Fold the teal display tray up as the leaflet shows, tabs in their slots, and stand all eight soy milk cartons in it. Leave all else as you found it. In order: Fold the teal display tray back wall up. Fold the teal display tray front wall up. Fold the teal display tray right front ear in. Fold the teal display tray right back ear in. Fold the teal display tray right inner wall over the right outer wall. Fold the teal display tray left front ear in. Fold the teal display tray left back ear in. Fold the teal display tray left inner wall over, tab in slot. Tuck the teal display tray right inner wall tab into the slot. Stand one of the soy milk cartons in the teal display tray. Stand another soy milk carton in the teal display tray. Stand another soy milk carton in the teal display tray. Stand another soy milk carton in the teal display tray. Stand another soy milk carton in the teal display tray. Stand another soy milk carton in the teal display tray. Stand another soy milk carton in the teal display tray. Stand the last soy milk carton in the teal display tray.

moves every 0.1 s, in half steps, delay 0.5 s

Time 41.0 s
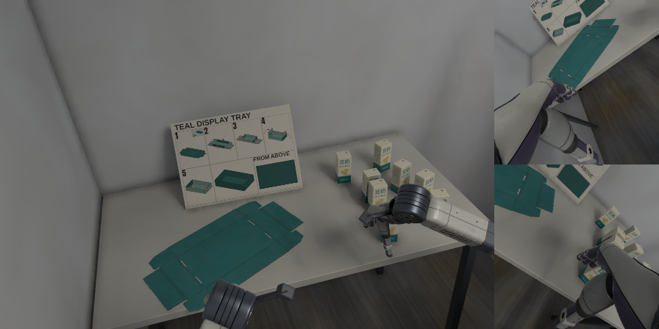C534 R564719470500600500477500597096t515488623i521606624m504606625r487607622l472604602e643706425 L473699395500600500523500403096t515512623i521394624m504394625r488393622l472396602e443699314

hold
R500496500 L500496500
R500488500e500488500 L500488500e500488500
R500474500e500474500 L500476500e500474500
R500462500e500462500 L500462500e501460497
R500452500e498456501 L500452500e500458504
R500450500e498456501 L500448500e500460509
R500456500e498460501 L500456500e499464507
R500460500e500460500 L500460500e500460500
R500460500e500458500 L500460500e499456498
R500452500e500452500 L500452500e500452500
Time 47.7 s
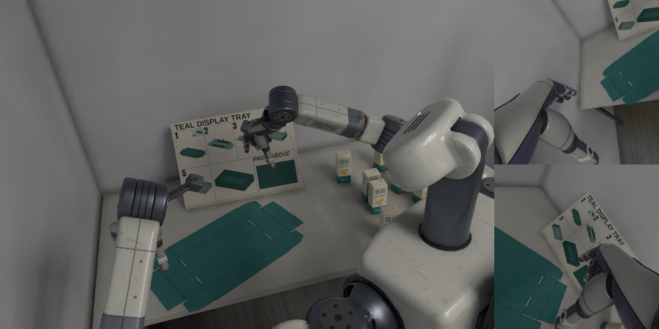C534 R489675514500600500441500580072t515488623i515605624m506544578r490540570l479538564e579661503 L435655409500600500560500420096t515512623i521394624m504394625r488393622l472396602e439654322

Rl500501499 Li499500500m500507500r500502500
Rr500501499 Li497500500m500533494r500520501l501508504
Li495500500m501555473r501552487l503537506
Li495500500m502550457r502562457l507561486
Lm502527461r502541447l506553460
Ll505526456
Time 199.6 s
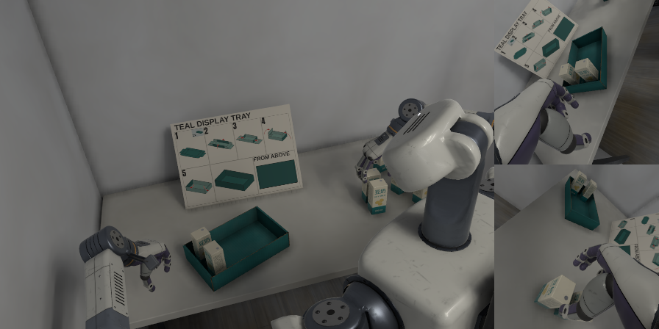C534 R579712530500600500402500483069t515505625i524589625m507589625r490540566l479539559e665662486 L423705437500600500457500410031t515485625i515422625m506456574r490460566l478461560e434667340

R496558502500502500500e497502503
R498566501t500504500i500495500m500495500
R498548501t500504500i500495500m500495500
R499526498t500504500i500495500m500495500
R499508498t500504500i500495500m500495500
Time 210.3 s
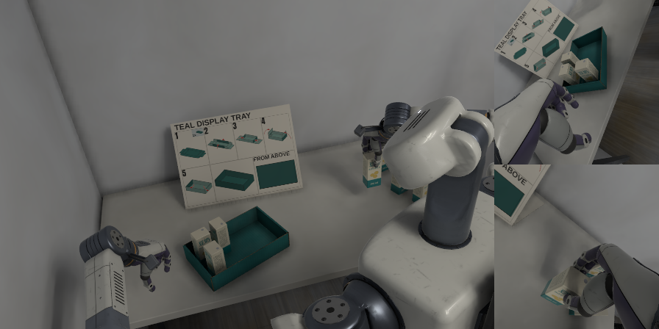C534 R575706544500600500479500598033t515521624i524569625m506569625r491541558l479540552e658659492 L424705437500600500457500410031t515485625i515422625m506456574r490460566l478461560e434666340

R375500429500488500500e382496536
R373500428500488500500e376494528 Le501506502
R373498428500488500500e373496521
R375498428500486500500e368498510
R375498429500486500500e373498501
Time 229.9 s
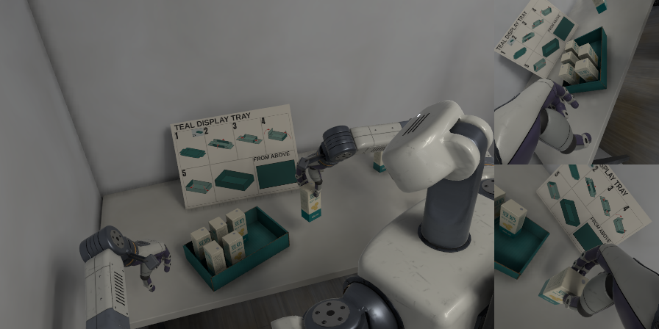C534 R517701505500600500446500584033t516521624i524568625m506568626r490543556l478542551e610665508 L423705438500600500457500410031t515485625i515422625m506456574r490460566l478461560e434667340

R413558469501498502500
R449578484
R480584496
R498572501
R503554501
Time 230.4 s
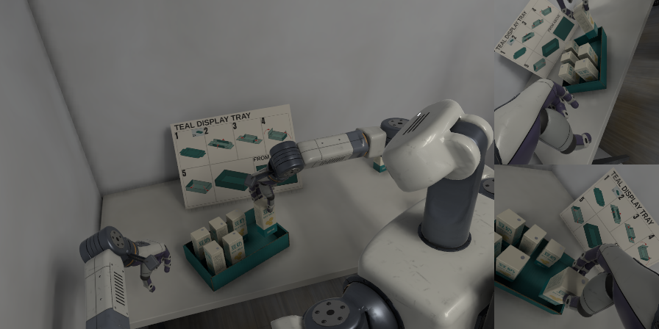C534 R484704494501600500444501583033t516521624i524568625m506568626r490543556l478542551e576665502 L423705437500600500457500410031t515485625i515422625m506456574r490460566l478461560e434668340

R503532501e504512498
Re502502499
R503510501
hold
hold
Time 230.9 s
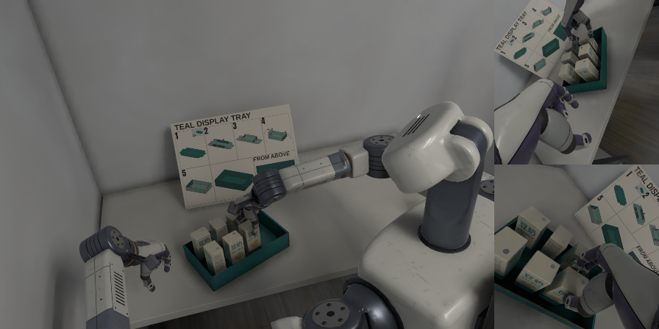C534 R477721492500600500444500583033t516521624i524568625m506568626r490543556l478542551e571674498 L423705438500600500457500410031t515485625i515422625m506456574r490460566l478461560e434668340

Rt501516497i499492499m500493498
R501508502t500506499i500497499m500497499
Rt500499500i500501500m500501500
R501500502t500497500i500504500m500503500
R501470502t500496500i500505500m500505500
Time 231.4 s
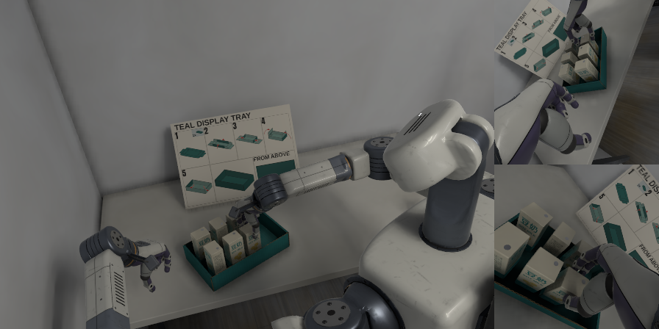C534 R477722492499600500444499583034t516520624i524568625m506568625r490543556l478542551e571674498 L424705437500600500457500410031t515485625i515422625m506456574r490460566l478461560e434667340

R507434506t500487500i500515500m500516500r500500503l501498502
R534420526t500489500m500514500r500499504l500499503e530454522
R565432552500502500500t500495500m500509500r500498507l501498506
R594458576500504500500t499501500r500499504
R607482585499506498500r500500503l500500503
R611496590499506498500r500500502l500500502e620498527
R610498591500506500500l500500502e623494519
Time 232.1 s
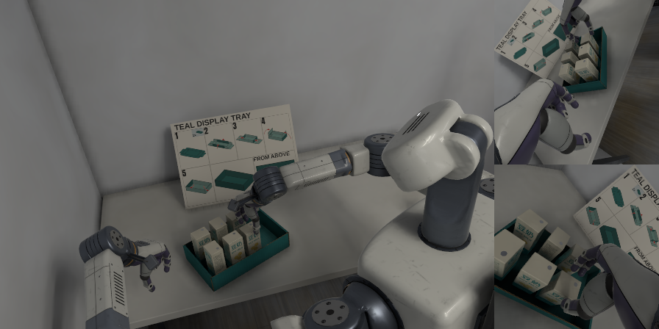C534 R479713493500600500443500582059t516508625i524582625m506582626r490542558l478540553e573670500 L423705437500600500457500410031t515485625i515422625m506456574r490460566l478461560e434667340

R610498591500506500500r500500502e621492511
R611500588500506500500r500500502e617498501
R611498590499506498500e608496495
R612498592500506500500r500499501e609496488
R611498590500506500500e600492483
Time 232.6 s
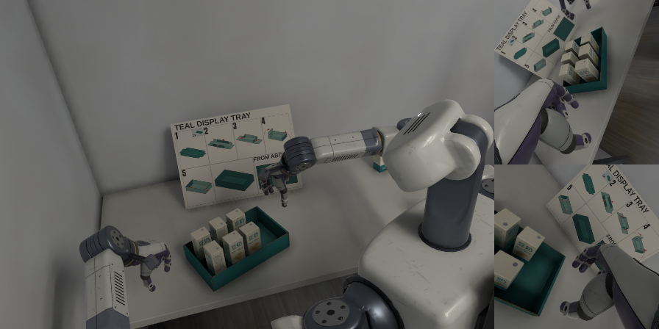C534 R504707514500600500447499585061t515509625i524584625m506584625r490541564l478539558e600667507 L423705438500600500457500410031t515485625i515422625m506456574r490460566l478461560e434667340

R611498590500508500500e596490478
R610498591500508500500
R610500593500508500500
R611504590500506500500
R611506588500506500500
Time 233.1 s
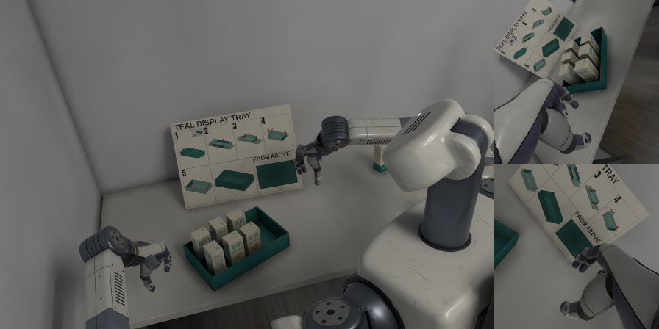C534 R531707535500600500451500587061t515509625i524584625m506584625r490540566l478539559e627665505 L423705437500600500457500410031t515485625i515422625m506456574r490460566l478461560e434667340

R611506590500506500500
R610510591500506500500e541492479
R611514590502506499500
R608516587502506499500
R601516581502506499500
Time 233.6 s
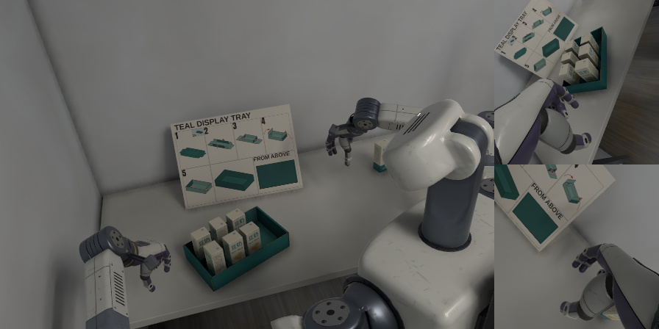C534 R559707557500600500457500590061t515509625i524584625m506584625r490540566l478539559e645664499 L423705437500600500457500410031t515485625i515422625m506456574r490460566l478461560e434667340

R589514574500506500500
R573512559
R556510545
R531506525
R511502510
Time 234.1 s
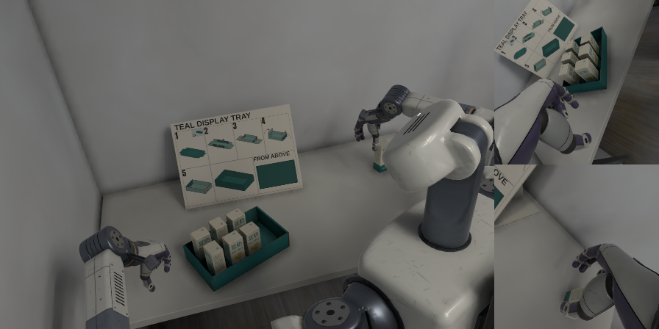C534 R585710578500600500461500592061t515509625i524584625m506584625r490540566l478539559e652664496 L423705437500600500457500410031t515485625i515422625m506456574r490460566l478461560e434667340

R501500502
hold
hold
R501530497500496500500t500504500i500495500m500495500
R505558496500492500500
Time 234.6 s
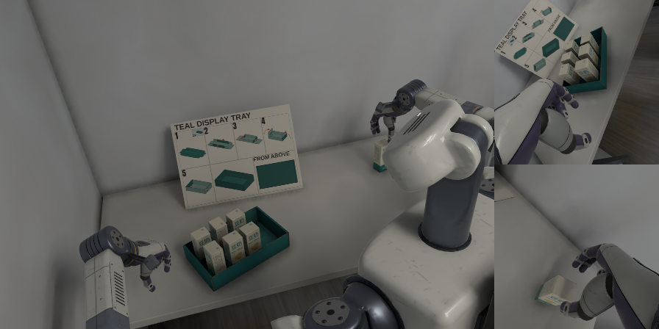C534 R597712588500600500462500593061t515509625i524584625m506584625r490540566l478539559e651665496 L423705437500600500457500410031t515485625i515422625m506456574r490460566l478461560e434667340

R505568496500492500500t500504500i500495500m500495500
R502550499t500504500i500495500m500495500
Rt500504500i500495500m500495500
Rt500504500i500495500m500495500
Rt500504500i500495500m500495500
Rt500505500i500495500m500495500
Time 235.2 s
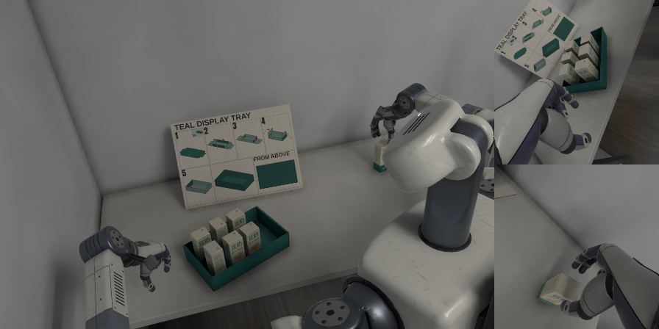C534 R597719587500600500459500591053t515512625i524580625m506580625r490540566l478539559e651667496 L423705437500600500457500410031t515485625i515422625m506456574r490460566l478461560e434667340

Rt500505500i500495500m500495500
Rt500505500i500495500m500495500
Rt500500499i500495500m500499500
R500496500t500508498i499497499m500496498r500500499
R502480499t501516496i499495498m500493497r500500497l500500498e503486501
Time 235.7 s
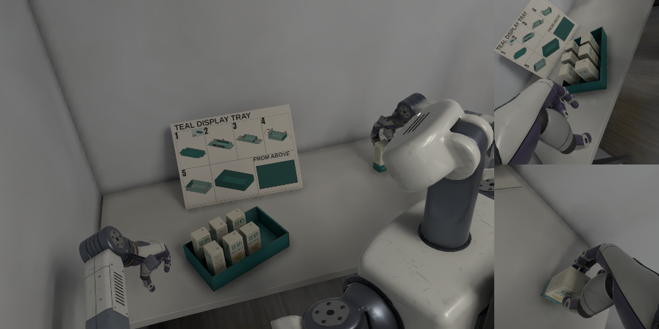C534 R597723587500600500458500591040t515518625i524572625m506572625r490540566l478539559e651668496 L423705437500600500457500410031t515485625i515422625m506456574r490460566l478461560e434667340

R500456500t502523495i498492498m500491497l501500497
R500418500m500491497r500500497
R499400498i499491498m500490497r500500497l501501498
R500420500i499490497r500500497l500500498
Rr500500497l500500498
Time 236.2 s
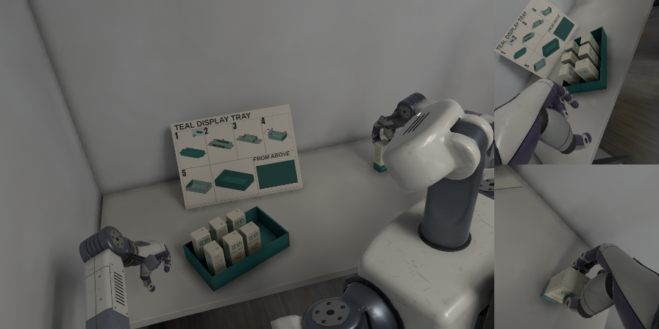C534 R597723587500600500458500591034t515520624i524569625m506569625r490540565l478539559e651667496 L423705438500600500457500410031t515485625i515422625m506456574r490460566l478461560e434667340

hold
Rr500501497l500501498
hold
R493468494
R484418490500498500500r499501498l500501498
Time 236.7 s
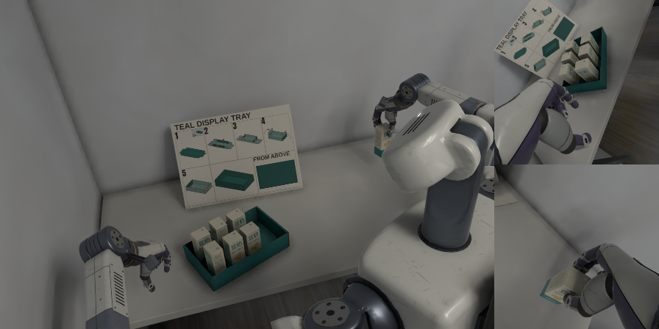C534 R597706587500600500458500591033t515521624i524569625m507569625r490540560l479540555e652663496 L423705437500600500457500410031t515485625i515422625m506456574r490460566l478461560e434667340

R458390475
R424406453500496500500
R394442436500494500500r500502499e480484514
R382474429500494500500e475490513
R376492425500494500500e466494518
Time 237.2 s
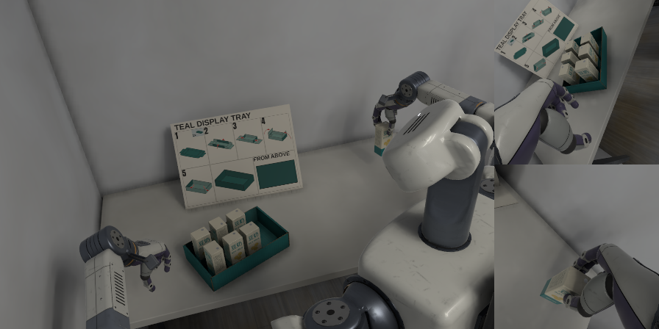C534 R596700587500600500458500591033t515521624i524569625m507569625r490541557l478541552e651662496 L423705438500600500457500410031t515485625i515422625m506456574r490460566l478461560e434667340

R374500421e456498520
R375498423500496500500e449498523
R375498423500494500500e439498526
R375498423498494501500e430498525
R375500423498494501500e421498525
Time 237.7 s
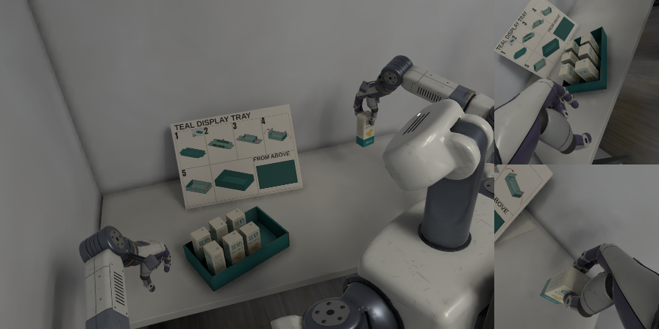C534 R572687572500600500455500589033t515521624i524569625m507569625r490543556l478542551e646658499 L423705437500600500457500410031t515485625i515422625m506456574r490460566l478461560e434667340

R376498425498494501500e415496521
R373498424500494500500e407490518
R376498425500494500500
R375498423500494500500
R377498422
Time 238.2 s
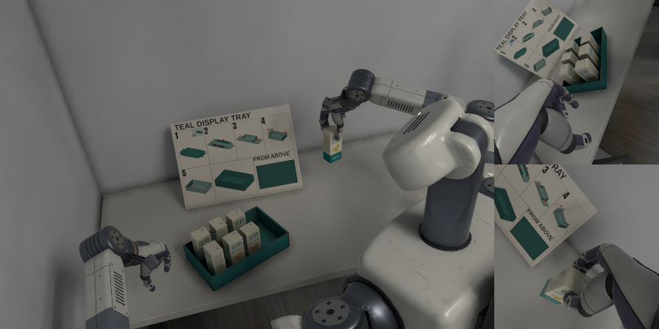C534 R542687554500600500451500587033t515521624i524569625m507569625r490543556l478542551e631658505 L423705437500600500457500410031t515485625i515422625m506456574r490460566l478461560e434667340

R375498423500496500500
R375502423500494500500e384488487
R376510425500494500500
R390536432
R411574444500498500500
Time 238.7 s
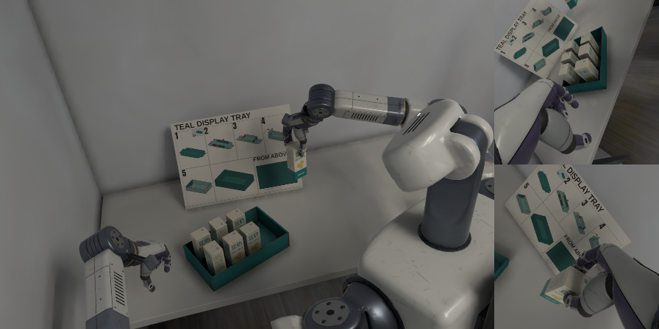C534 R511687536500600500447500585033t515521624i524569625m507569625r490543556l478542551e606656508 L423705437500600500457500410031t515485625i515422625m506456574r490460566l478461560e434667340

R442606465500498500500
R473616484e478554490
R494610496e496550495
R502592499e505544498
R502572499e503536497
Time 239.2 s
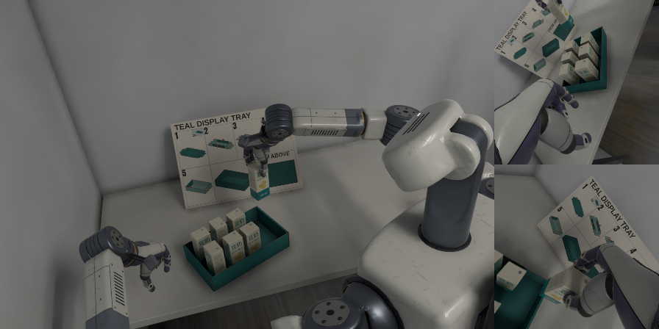C534 R483694519500600500444500583033t515521624i524569625m507569625r490543556l478542551e580658503 L423705437500600500457500410031t515485625i515422625m506456574r490460566l478461560e434667340

R502552499
R500530500
R500512500
R500502500t501520496i499491498m499489496
hold
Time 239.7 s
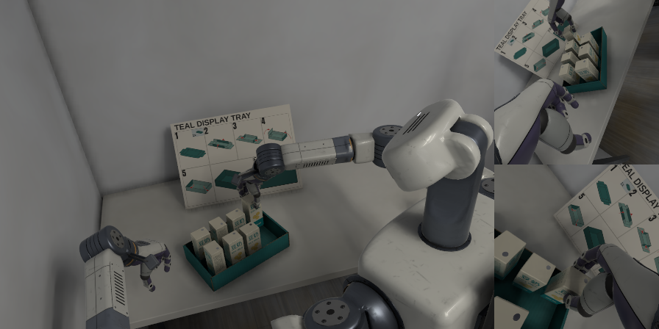C534 R480719517500600500444500583033t515521624i524569625m507569625r490543556l478542551e577670501 L423705438500600500457500410031t515485625i515422625m506456574r490460566l478461560e434667340

hold
Rt500510498i500495499m500495498
R500498500t500500499i500500499m501500500
Rt500498500i500502500m500502500
R500490500t500496500i500504500m500504500
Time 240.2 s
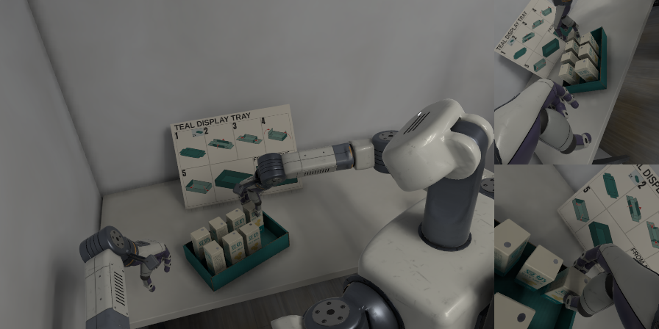C534 R480723517500600500444500583033t515521625i524569625m506569625r490543556l478542551e578672501 L423705437500600500457500410031t515485625i515422625m506456574r490460566l478461560e434667340

R500462500t500491500i500511501m500512500r500499502l500499501
R507432501t500489500i500513501m500514500r500497503l501497503
R541422499500502500500t500493500i500510500m500510500r500499505l501498505
R584434497500506500500r500499503e574466528
R620458498500512500500r500500506l500500502e606476531
R638482499500514500500r500499505l500500502e616488524
R643498496499516498500e624496516
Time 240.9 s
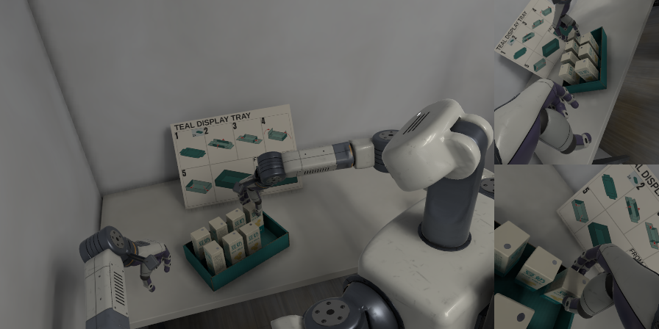C534 R480719517500600500444500583049t515514624i524577626m507578626r490542557l478541552e578669502 L423705437500600500457500410031t515485625i515422625m506456574r490460566l478461560e434667340

R643500496499518498500r500500502l500500502
R645500495499518498500
R646500497497518499500l501500502
R648500496497518499500
R645500495499518498500
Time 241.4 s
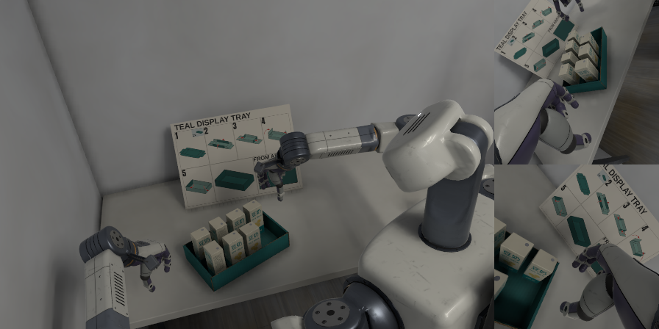C534 R504707516499600501450499587061t515509624i524584625m507585625r490540565l478539557e602664508 L423705437500600500457500410031t515485625i515422625m506456574r490460566l478461560e434667340

R645500495499518498500e633484455
R643502496499518498500
R644502498499518498500
R645506495499518498500
R643506496497518499500
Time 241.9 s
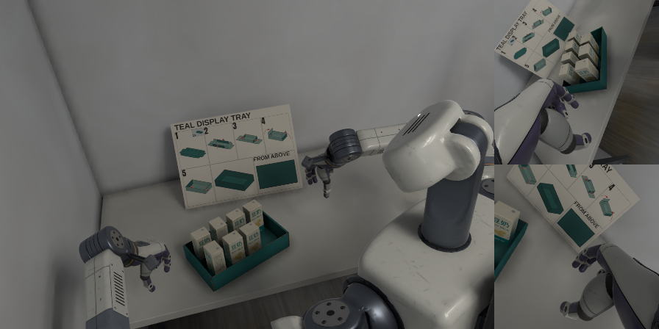C534 R539706515499600501464499593061t515509624i524584625m507585625r490540566l479539559e634664504 L423705437500600500457500410031t515485625i515422625m506456574r490460566l478461560e434667340

R643510496497518499500
R642512497499518498500
R639516496500516500500
R631516497500516500500e574472367
R617516497500514500500
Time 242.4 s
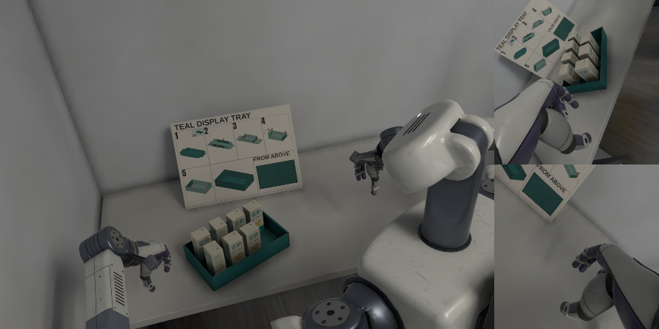C534 R574707514500600501478499598061t515509624i524584625m507585625r490540566l479539559e666660485 L423705437500600500457500410031t515485625i515422625m506456574r490460566l478461560e434667340

R594514499
R572512498
R541506499
hold
R503500501
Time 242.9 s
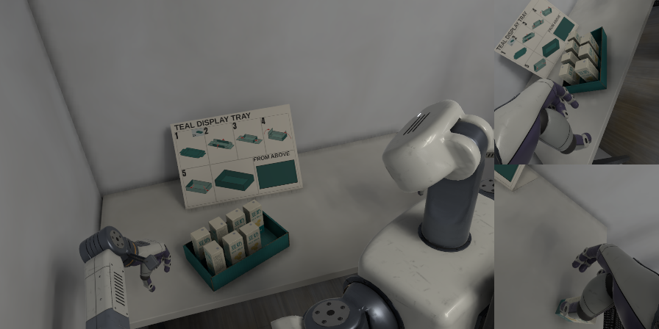C534 R607710513500600500492500600061t515509624i524584625m507585625r490540566l479539559e687653453 L423705437500600501457500410031t515485625i515422625m506456574r490460566l478461560e434667340

hold
hold
R500530500500502500500t500505500i500495500m500495500
R499558503500504500500
R499566503t500505500i500495500m500495500
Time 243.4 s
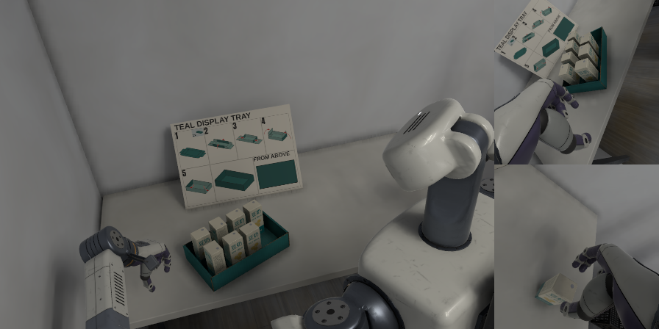C534 R619712512500600500494500600061t515509624i524584625m507585625r490540566l479539559e690650442 L423705437500600500457500410031t515485625i515422625m506456574r490460566l478461560e434667340

R501548502500502500500t500504500i500495500m500495500
R500524500t500504500i500495500m500495500
Rt500504500i500495500m500495500
Rt500504500i500495500m500495500
R500498500t500504500i500495500m500495500
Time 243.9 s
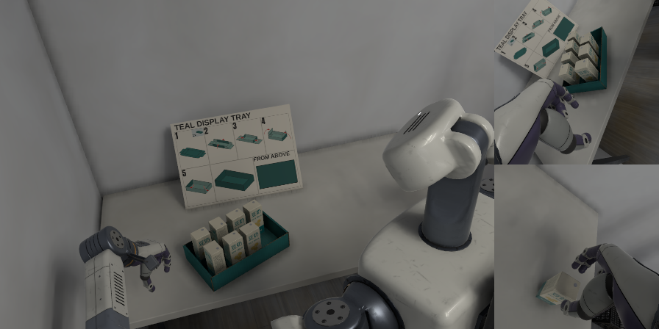C534 R619719513500600500496500600053t515513624i524580625m507580625r490540566l479539559e690651446 L423705437500600500457500410031t515485625i515422625m506456574r490460566l478461560e434667340

Rt500499500i500495500m500495500
Rt500499500i500495500m500495500
Ri500495500m500494500
R500496500i500495500m500494500
R500480500t500507499i499499499m500498499e504508489
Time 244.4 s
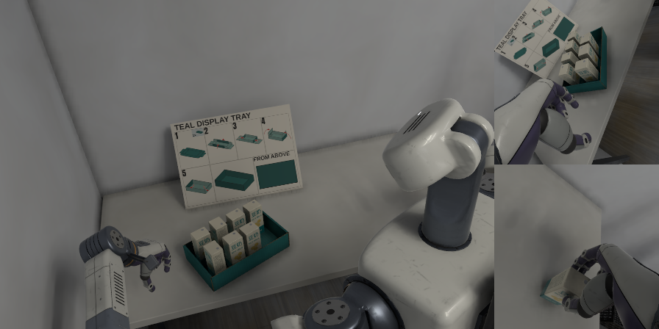C534 R619723513500600500497500600040t515518625i524572625m506573625r490540566l479539559e689651447 L423705437500600500457500410031t515485625i515422625m506456574r490460566l478461560e434667340

R499456498t501516498i499497499m500497498r500500498l500500498e507502481
R499418498t502523496i499493498m499494497r500500497e508502474
R499396498t502521495i499490497m499491496l501500497
R500420500t501521495i498487497m499488496r500500497
R500462500r500500497l501501497
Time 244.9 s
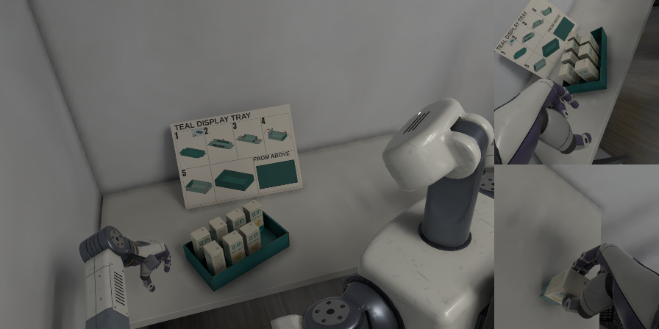C534 R619723513500600500496500600036t515515625i524566626m507566626r490540566l479539559e689651446 L423705437500600500457500410031t515485625i515422625m506456574r490460566l478461560e434667340

Rr500500497
Rt501522495r500500497l500500498
Rr500500497l500500498
R490470498500498500500
R475416498500494500500
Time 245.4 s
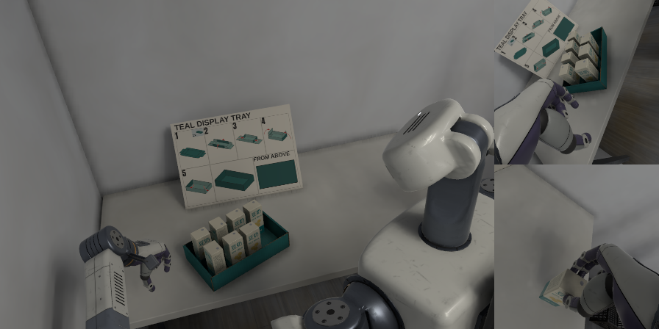C534 R619706513500600500497500600033t515520624i524567625m506567625r490540562l479539556e690651442 L423705437500600500457500410031t515485625i515422625m506456574r490460566l478461560e434667340

R443390495500488500500r499501498l500501499
R404408491500484500500
R371446486499482498500
R354478488499482498500r500501499l500501499
R348494486500482500500
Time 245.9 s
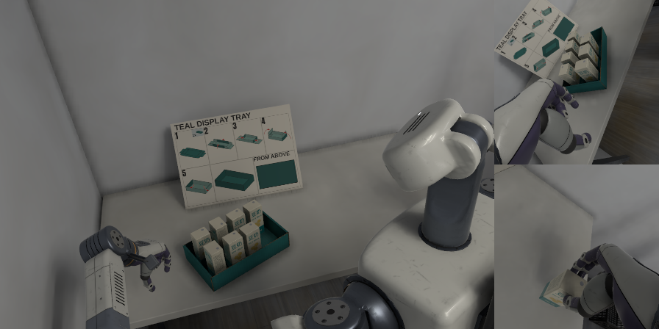C534 R619702513500600500496500600033t515519624i523567626m506567626r491540558l479540553e690651444 L423705437500600500457500410031t515485625i515422625m506456574r490460566l478461560e434667340

R348500486500482500500
R350498485500480500500r500502499e362524631
R349498483500480500500e353516611
R350498485501480502500e349512589
R349500483500482500500e349510573
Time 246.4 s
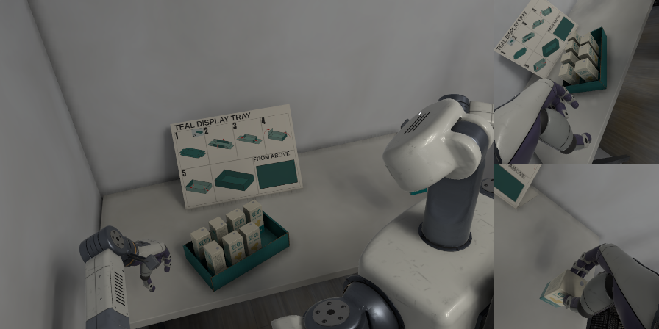C534 R592686511500600500482500598033t515519624i523567626m506567626r490541557l478541551e674656476 L423705438500600500457500410031t515485625i515422625m506456574r490460566l478461560e434667340

R350500485500482500500
R348498484501482502500
R352498484501480502500
R350498485501480502500
R352500484500480500500e368494501
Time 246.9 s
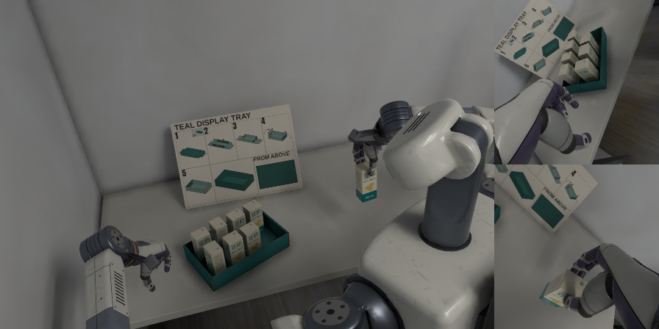C534 R555686507500600500467500594033t515519624i523567626m506567626r490543556l478542551e639661502 L423705437500600500457500410031t515485625i515422625m506456574r490460566l478461560e434667340

R353506486501482502500e372494490
R364530487501484502500e387506483
R386568491501488502500e412528481
R421602494e446550483
R459620497e482562489
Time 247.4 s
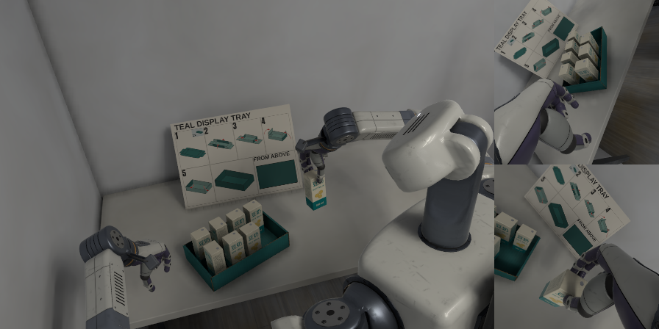C534 R519686504501600500452500588033t515519624i523567626m506567626r490543556l478542551e603661508 L423705437500600500457500410031t515485625i515422625m506456574r490460566l478461560e434667340

R489618501e504558494
R501602502
R503578501
R502556499
R502534499
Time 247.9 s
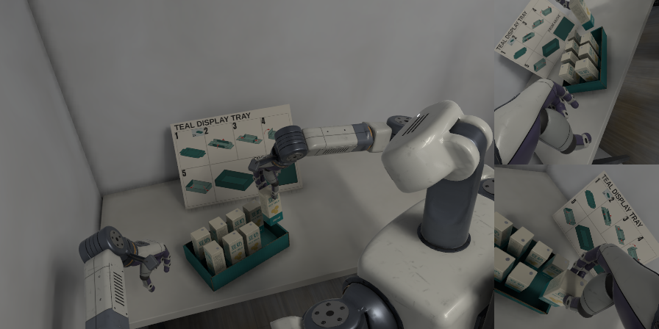C534 R491700501501600500444501583033t515519624i523567626m506567626r490543556l478542551e584668504 L423705437500600500457500410031t515485625i515422625m506456574r490460566l478461560e434667340

hold
hold
hold
Rt502517497i500493498m500492498
Rt501506499i500498499m500498499
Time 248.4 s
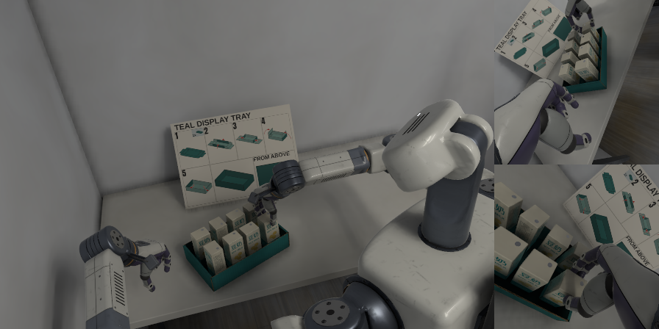C534 R490720501500600501444499583033t514519624i523566626m506567625r490543556l478542551e585676503 L423705437500600500457500410031t515485625i515422625m506456574r490460566l478461560e434667340

Rt500499500i500502500m500501500
R500506500t501497500i499504500m500504500
R500472500t501496500i500505500m500505500
R502436499t502487500i500517500m500518500r500498504l500498504
R508408503t501489500m500515500l500499503e502450510
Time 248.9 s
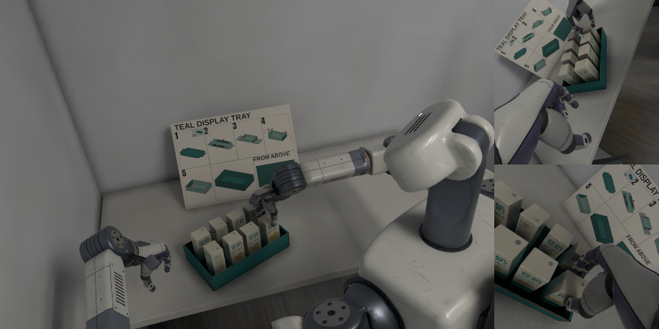C534 R491720501500600501444499583033t513518624i523565625m506566625r490543556l478542551e585677503 L424705437500600500457500410031t515485625i515422625m506456574r490460566l478461560e434667340

R521402508t501496500r500498507l501498506
R550414517t501503500r500500504
R577436524r500500504l500500503
R597458530l500500502
R603470532r500500502l500500502
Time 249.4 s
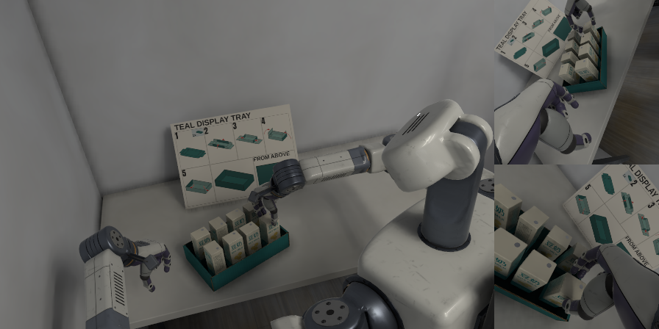C534 R491714501500600500444500583055t514508624i523578626m506579626r490542558l478540553e585672504 L423705437500600500457500410031t515485625i515422625m506456574r490460566l478461560e434667340

R605478533e609486507
R603482532r500499501
R593484530r500499501
R581486524
R564490519
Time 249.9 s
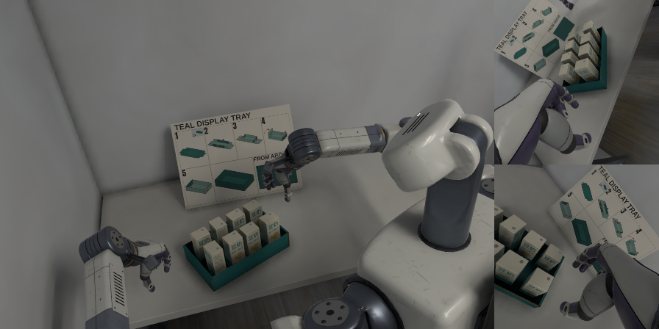C534 R506697506500600501444499583061t515509624i523584625m506585625r490541564l478539558e602666507 L423705437500600500457500410031t515485625i515422625m506456574r490460566l478461560e434667340

R546492514
R524496509
hold
R500500500
hold
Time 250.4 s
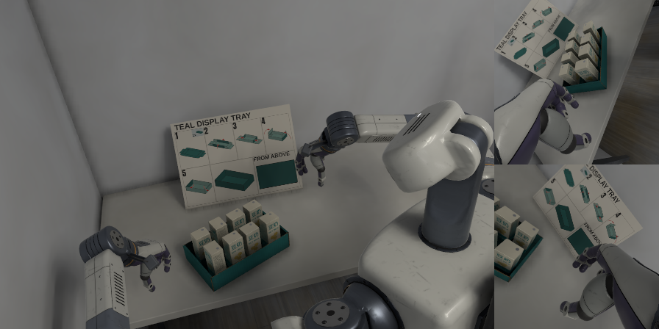C534 R529693513500600500444499583061t515509624i523584625m506585625r490540566l478539559e625664506 L423705437500600500457500410031t515485625i515422625m506456574r490460566l478461560e434667340

hold
hold
hold
hold
hold
